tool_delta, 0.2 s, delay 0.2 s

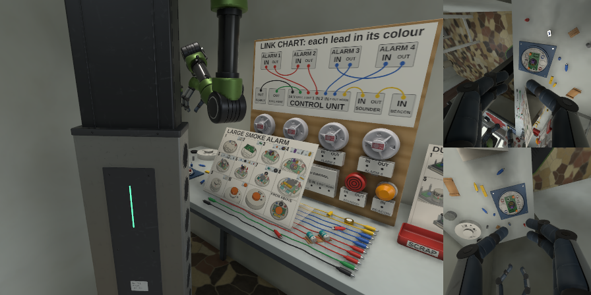R -132 128 1098, -29 95 8, -74 -17 -65, 29, tips 0 -24 146, 12 23 147, -12 23 147. L -261 155 1274, -12 86 -50, 68 44 59, 30, tips 0 24 145, 12 -23 147, -12 -23 147. Base. Camera 474, 0 27 96, 100 -1 0

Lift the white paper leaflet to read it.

R499500500500500500501i500500500m500500500 L501500500500500500499t500500500i500500500m500500500 B444409513
